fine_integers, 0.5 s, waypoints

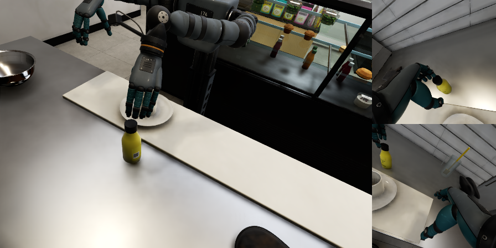R 448 -241 209, 0 14 -99, 100 -5 -1, 96, tips 15 -13 123, 21 106 124, 4 106 125, -13 107 122, -28 104 102. L 642 77 189, 7 -15 -99, -88 -48 1, 62, tips 15 -10 124, 21 -86 126, 4 -88 126, -13 -87 122, -28 -90 109. Camera 1007 371 575, -68 -25 -69, -47 87 15
44800,-24126,20929,-22018,-20856,-1471,9600,1532,-1253,12286,2141,10592,12415,396,10635,12532,-1253,10671,12162,-2814,10437,10222,64208,7668,18867,26104,-15524,2053,6239,1508,-964,12448,2088,-8638,12566,385,-8769,12551,-1252,-8724,12184,-2758,-8958,10910

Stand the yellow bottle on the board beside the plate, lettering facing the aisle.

44786,-24091,20949,-22021,-20856,-1466,9600,1492,-1200,12307,2113,10562,12425,393,10631,12533,-1256,10666,12164,-2816,10434,10224,67915,9204,18467,25603,-15930,2634,6432,1511,-714,12448,2060,-8567,12568,381,-8648,12547,-1257,-8661,12181,-2728,-8953,10894
